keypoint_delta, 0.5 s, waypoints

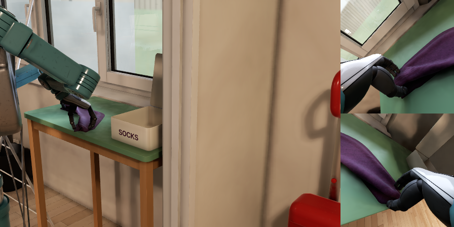R -345 505 1516, 1 100 0, 99 -1 10, 45, tips 15 16 124, 21 77 125, 4 76 125. L -468 505 1823, 1 100 0, -63 1 -78, 45, tips 15 -17 125, 21 -77 125, 4 -76 125. Base. Camera 522, 0 29 96, 100 0 0

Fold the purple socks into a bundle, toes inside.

R500503500513500501487500498t500508500i500494500m500494500 L500503500507499508492500490t500493499i500506500m500506500 B500500500
